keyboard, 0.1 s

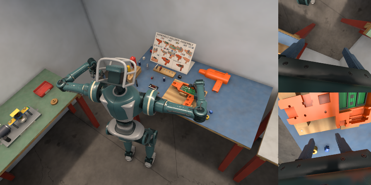R 330 1377 904, 10 99 -6, 53 0 85, 60. L -534 1317 1184, 0 100 1, -94 0 34, 110. Base. Camera 1471, -10 80 60, 99 12 0

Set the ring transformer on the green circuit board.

R> d8 f3 s20 e4 j1
